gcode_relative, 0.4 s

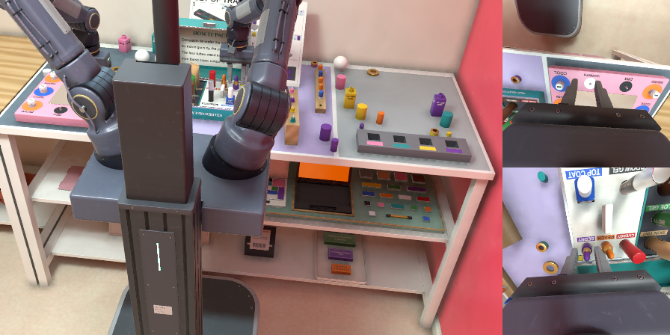R 570 -90 861, 0 0 -100, 1 100 0, 31. L 311 309 927, 0 0 -100, -1 100 0, 32. Base. Camera -1074 -245 1749, 79 4 -61, 9 -100 5

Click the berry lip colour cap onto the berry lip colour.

T1 G91 G1 X-32.2 Y-43.6 Z35.5 A-0.1 B0.0 C-0.8 S31.0
